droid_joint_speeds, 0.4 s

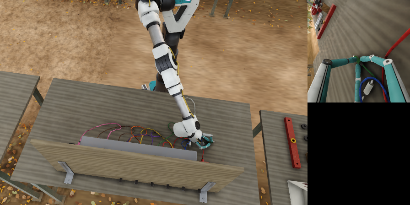R joints 75 -3 -146 24 -165 -48 80, 698 76 14, 11 70 -71, -10 -70 -71, 13, tips 0 -13 200, 12 5 199, -12 5 199. Torso joints 501. Base. Camera 1186 -473 1426, -50 16 -85, 23 97 5

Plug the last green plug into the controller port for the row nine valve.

[0.08, 0.06, -0.01, 0.16, 0.04, 0.05, -0.04, 0.83, 0.000, -0.017, 0.000, 0.021, 0.019, -0.001, -0.015, 0.017, -0.001, 0.000, 0.000, 0.000, 0.000]
